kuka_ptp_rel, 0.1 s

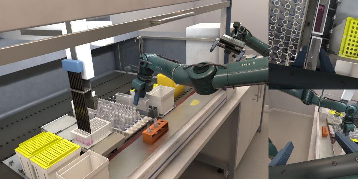R joints 32 40 -17 111 -68 77 -71, 418 -105 260, -1 95 -30, 91 13 39, 110. L joints 74 15 -64 42 56 -75 -157, 699 189 92, 34 0 -94, -1 -100 -1, 33. Torso joints 481. Camera 64 976 539, 60 -72 -36, -79 -61 -8

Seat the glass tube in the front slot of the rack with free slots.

L: PTP_REL {A1 0.88, A2 1.12, A3 0.44, A4 2.65, A5 0.24, A6 -2.27, A7 0.93}
